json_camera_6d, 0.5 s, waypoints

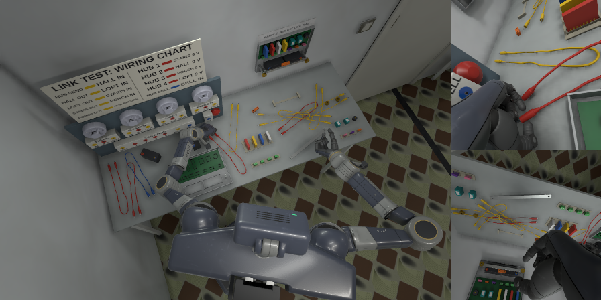R 449 -73 1246, -1 -93 36, -23 35 91, 16, tips 15 25 124, 15 68 125, 6 44 74, -10 40 66, -21 39 59. L -88 -71 1611, 3 35 94, -67 70 -24, 10, tips 18 -29 106, 17 -65 108, 6 -44 74, -10 -40 66, -22 -39 59. Base. Camera 1474, -3 -36 -93
{"right": {"position": [0.449, -0.073, 1.246], "rotation": [0.972, 0.077, 0.220, -0.233, 0.351, 0.907], "gripper": 0.016, "thumb": [0.015, 0.025, 0.124], "index": [0.015, 0.068, 0.125], "middle": [0.006, 0.044, 0.074], "ring": [-0.010, 0.040, 0.066], "little": [-0.021, 0.039, 0.059]}, "left": {"position": [-0.088, -0.071, 1.611], "rotation": [0.738, 0.624, -0.256, -0.674, 0.697, -0.244], "gripper": 0.010, "thumb": [0.018, -0.029, 0.106], "index": [0.017, -0.065, 0.108], "middle": [0.006, -0.044, 0.074], "ring": [-0.010, -0.040, 0.066], "little": [-0.022, -0.039, 0.059]}, "base": [0.000, 0.000, 0.000]}

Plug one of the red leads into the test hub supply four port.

{"right": {"position": [0.449, -0.073, 1.246], "rotation": [0.972, 0.077, 0.220, -0.233, 0.351, 0.907], "gripper": 0.016, "thumb": [0.015, 0.025, 0.124], "index": [0.015, 0.069, 0.125], "middle": [0.006, 0.044, 0.075], "ring": [-0.010, 0.040, 0.066], "little": [-0.021, 0.039, 0.059]}, "left": {"position": [-0.091, -0.065, 1.612], "rotation": [0.736, 0.626, -0.257, -0.676, 0.693, -0.249], "gripper": 0.010, "thumb": [0.018, -0.029, 0.106], "index": [0.017, -0.065, 0.109], "middle": [0.006, -0.044, 0.075], "ring": [-0.010, -0.040, 0.065], "little": [-0.021, -0.039, 0.059]}, "base": [0.000, 0.000, 0.000]}
